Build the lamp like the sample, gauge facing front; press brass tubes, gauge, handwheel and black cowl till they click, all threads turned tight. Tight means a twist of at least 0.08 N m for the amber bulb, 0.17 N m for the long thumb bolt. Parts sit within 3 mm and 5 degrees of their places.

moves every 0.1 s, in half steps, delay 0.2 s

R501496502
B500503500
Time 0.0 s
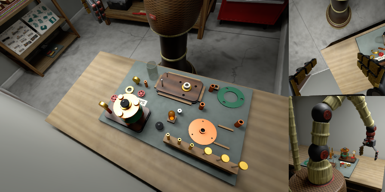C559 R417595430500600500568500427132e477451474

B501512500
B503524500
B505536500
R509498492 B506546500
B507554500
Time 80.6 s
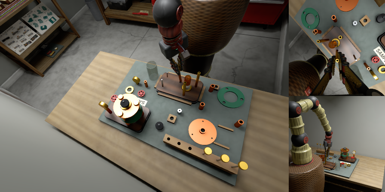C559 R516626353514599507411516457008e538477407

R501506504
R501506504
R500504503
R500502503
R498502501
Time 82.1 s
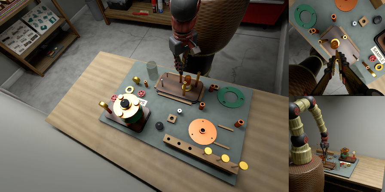C559 R520628355500600499410500456008e544475411

R501498504498500501500
R501492504
R493486501502500493500
R483482496509500482500
R478486492511500478500
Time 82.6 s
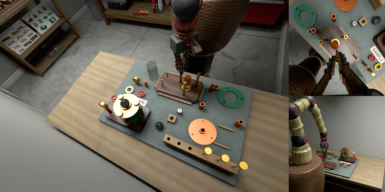C559 R520628355500600499410499456008e545474412

R481492493509500482500
R490494498505500491500
hold
R503494503498500501500
hold
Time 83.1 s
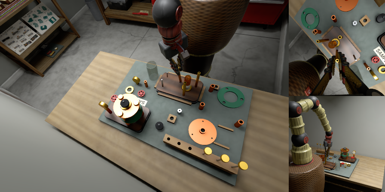C559 R516626353514599507411516457008e538476407

R500498503
R498500504e497510497
R498504504e497512497
R501506504
R501506502
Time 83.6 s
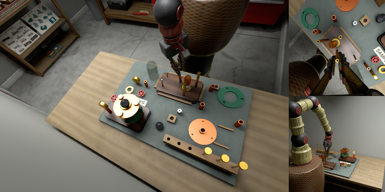C559 R516626353514599506411515457008e538476407

R500504503
R500502503
R497500503
R497500503
R498500501
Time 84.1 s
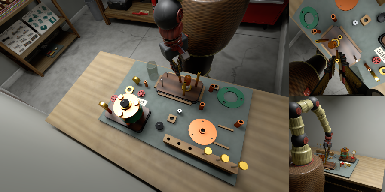C559 R516628353514599506411515457008e538478407

R500500503
R507498505496500508500
R515498508492500515500
R520498512490500519500
R519498513490500519500
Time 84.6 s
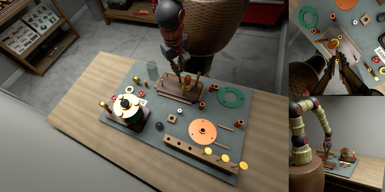C559 R517629353510599505411512457008e538478407

R512498508
hold
hold
hold
R502500506498500501500
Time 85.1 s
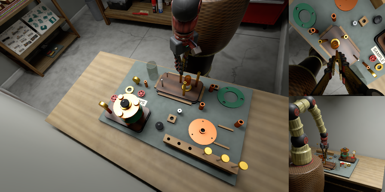C559 R520630355500600500410500457008e545475411

R505504506498500504500
R504508505498500504500
R500508503
R500514503
R500518503
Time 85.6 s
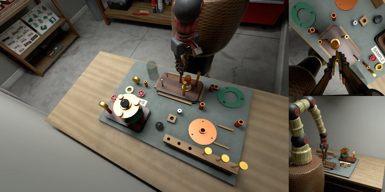C559 R521631355498600499410498457008e545476411

hold
hold
R500510503
R500504503
R500498503
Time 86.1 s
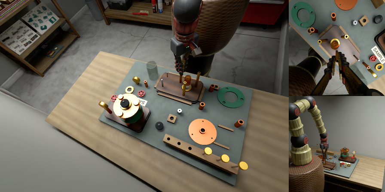C559 R520631355499600499410498457008e545476410

R500494503
R500492503
hold
hold
R501496504
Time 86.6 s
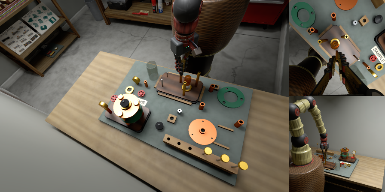C559 R520631355499600499410498457008e545476411

hold
hold
hold
R501496504500500500528
hold
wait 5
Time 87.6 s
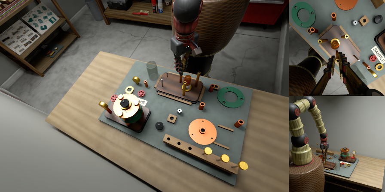C559 R520631355499600499410498457014e545476411

hold
R500486503
R501458502
R507440499500496500500
R522446495500486500500
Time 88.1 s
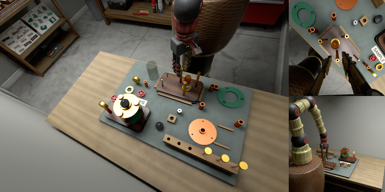C559 R520630355499600499410498457036e545475412

R535462489500476500500
R543478486502468499500
R541488484502464499500
R543494486502464499500
R544496487502464499500
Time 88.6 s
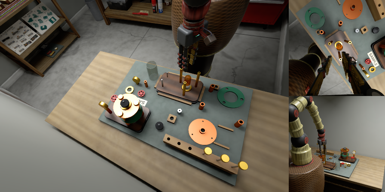C559 R527619353498600499418498443036e550469416

R544496487499464498500
R544498487499464498500
R542502488500466500500
R542506488502466499500
R541510487500464497500
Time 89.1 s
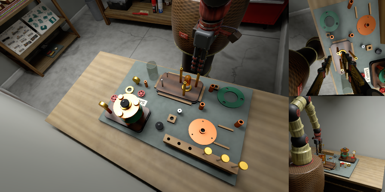C559 R539619348499600499442499419036e554469414

R538516487499464498500
R535522489499464498500
R534526490499464498500
R529532494500464497500
R525538495500468500500
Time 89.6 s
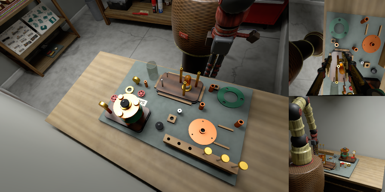C559 R549623344499600500472499404036e557471409

R517548496500476500500
R514554498499484498500
R510554500
R504548502
R501534504
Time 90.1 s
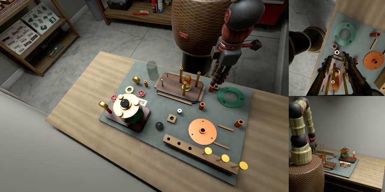C559 R555635342500600500497500400036e559479400

R501518502
R501506504
hold
hold
hold
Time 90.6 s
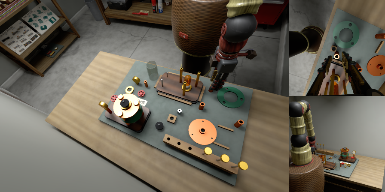C559 R556644341500600500498500400036e559485395

R498516501
R498534501
R498538504
R500528503
R501514504
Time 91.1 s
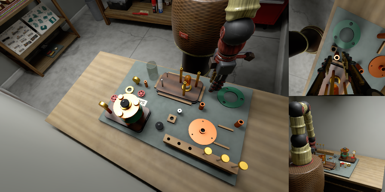C559 R556648342500600500498500400036e558488393

hold
hold
hold
R498496501500500500475
hold
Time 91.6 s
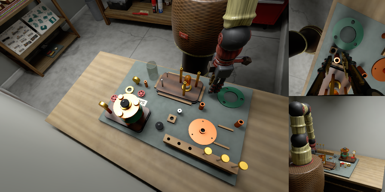C559 R556652342500600500498500400036e558490391

hold
hold
hold
hold
hold
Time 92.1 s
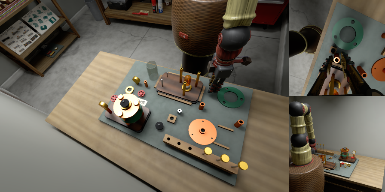C559 R556652341500600500498500400025e558490391

hold
R501492502500500500492
R500468503
R500440503500498500500
R493418501500494500500
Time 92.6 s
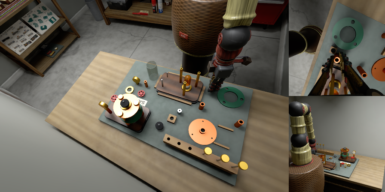C559 R556652342500600500498500400019e558490391

R488414502500490500500
R485428497500478500500
R483446498503468500500
R479454497503464500500
R476456496501462502500
